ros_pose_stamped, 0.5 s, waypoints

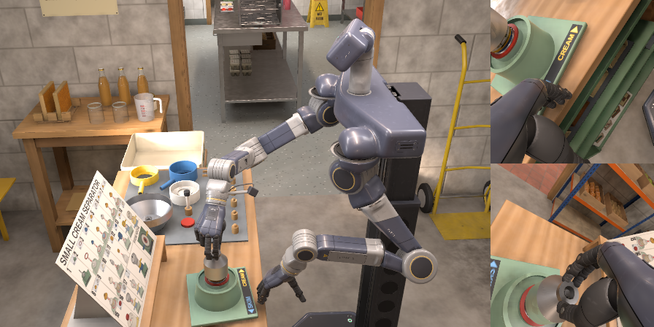R 461 215 182, 4 3 -100, 27 96 4, 24, tips 16 26 124, 24 64 126, 7 66 125, -10 43 56, -22 42 51. L 264 256 38, -23 6 -97, -89 39 23, 96, tips 15 12 123, 21 -106 124, 4 -106 125, -13 -107 122, -28 -104 102. Base. Camera 380 1322 1093, -1 -87 -49, -100 2 -2
right_pose: {position: {x: 0.4606, y: 0.2147, z: 0.1818}, orientation: {x: 0.134, y: 0.991, z: 0.019, w: 0.020}}
right_gripper: {position: 0.0245}
right_thumb: {thumb_x: 0.0157, thumb_y: 0.0256, thumb_z: 0.1242}
right_index: {index_x: 0.0243, index_y: 0.0641, index_z: 0.1255}
right_middle: {middle_x: 0.0066, middle_y: 0.0661, middle_z: 0.1252}
right_ring: {ring_x: -0.0100, ring_y: 0.0430, ring_z: 0.0559}
right_little: {little_x: -0.0219, little_y: 0.0421, little_z: 0.0505}
left_pose: {position: {x: 0.2641, y: 0.2564, z: 0.0377}, orientation: {x: 0.543, y: -0.831, z: -0.090, w: 0.077}}
left_gripper: {position: 0.0960}
left_thumb: {thumb_x: 0.0150, thumb_y: 0.0121, thumb_z: 0.1231}
left_index: {index_x: 0.0211, index_y: -0.1057, index_z: 0.1242}
left_middle: {middle_x: 0.0040, middle_y: -0.1062, middle_z: 0.1253}
left_ring: {ring_x: -0.0125, ring_y: -0.1069, ring_z: 0.1216}
left_little: {little_x: -0.0281, little_y: -0.1044, little_z: 0.1022}
base: {forward: 0.0000, left: 0.0000, turn_left: 0.000}

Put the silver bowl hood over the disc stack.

right_pose: {position: {x: 0.4605, y: 0.2145, z: 0.1641}, orientation: {x: 0.134, y: 0.991, z: 0.019, w: 0.020}}
right_gripper: {position: 0.0096}
right_thumb: {thumb_x: 0.0166, thumb_y: 0.0406, thumb_z: 0.1202}
right_index: {index_x: 0.0228, index_y: 0.0564, index_z: 0.1235}
right_middle: {middle_x: 0.0059, middle_y: 0.0584, middle_z: 0.1227}
right_ring: {ring_x: -0.0101, ring_y: 0.0433, ring_z: 0.0558}
right_little: {little_x: -0.0216, little_y: 0.0421, little_z: 0.0504}
left_pose: {position: {x: 0.2640, y: 0.2562, z: 0.0378}, orientation: {x: 0.543, y: -0.831, z: -0.090, w: 0.077}}
base: {forward: 0.0000, left: -0.0001, turn_left: 0.000}
